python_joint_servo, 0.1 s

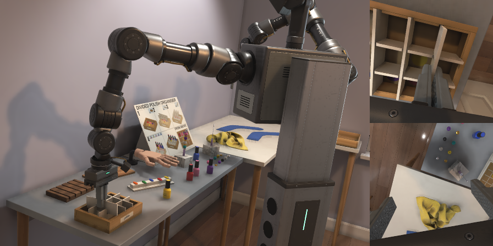R joints 136 2 -137 100 -38 38 -158, 515 -83 387, 0 0 -100, 26 97 0, 110. L joints 29 104 -124 95 0 10 124, -18 690 64, -5 -5 -100, -66 75 0, 3. Torso joints 777. Base. Camera -1186 908 628, 90 -37 -23, -35 -93 10
right.servo_j([2.372, 0.029, -2.387, 1.748, -0.671, 0.671, -2.760])
right.gripper.move(0.110)
left.servo_j([0.512, 1.820, -2.161, 1.659, 0.004, 0.170, 2.157])
left.gripper.move(0.003)
torso.move(0.777)
base.move(0.000, 0.000, 0.000)

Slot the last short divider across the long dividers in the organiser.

right.servo_j([2.372, 0.028, -2.387, 1.746, -0.671, 0.672, -2.760])
left.servo_j([0.527, 1.787, -2.227, 1.646, 0.087, 0.138, 2.173])
left.gripper.move(0.000)
